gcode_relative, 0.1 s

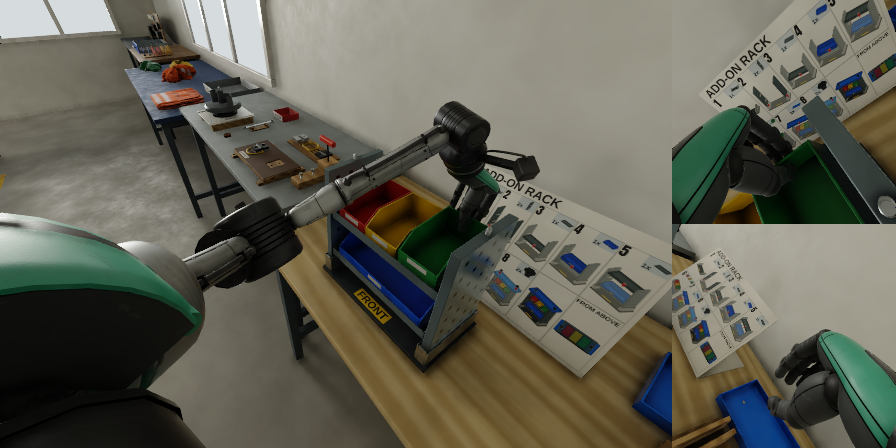R 427 -340 315, 37 12 -92, 88 28 39, 22, tips 15 28 125, 21 65 126, 4 65 125, -13 65 121, -27 67 109. L 592 106 264, -14 5 -99, -92 36 14, 0, tips 15 -39 124, 22 -53 125, 4 -53 125, -12 -50 122, -28 -50 109. Base. Head 36 38. Camera 82 50 634, 63 46 -63, 58 -81 -2

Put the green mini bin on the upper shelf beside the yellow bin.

T2 G91 G1 X0.4 Y0.7 Z-3.7 A0.1 B0.6 C0.0 S0.0
